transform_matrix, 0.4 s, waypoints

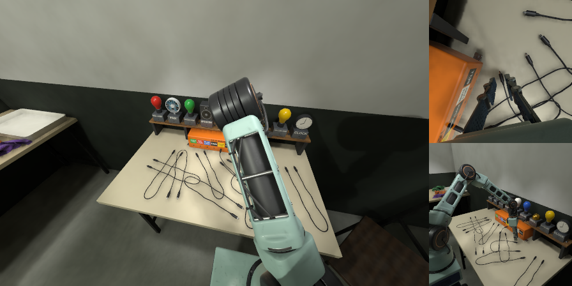R 576 34 881, 11 -14 -98, -78 -63 0, 26. Base. Camera 1 151 1512, 72 14 -68, 19 -98 0
matrix: 0.616 -0.781 0.109 0.576 -0.768 -0.625 -0.140 0.034 0.177 0.002 -0.984 0.881; gripper: 0.026
base: 0.000 0.000 0.000

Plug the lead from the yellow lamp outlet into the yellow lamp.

matrix: 0.626 -0.772 0.110 0.571 -0.760 -0.636 -0.133 0.037 0.172 0.000 -0.985 0.841
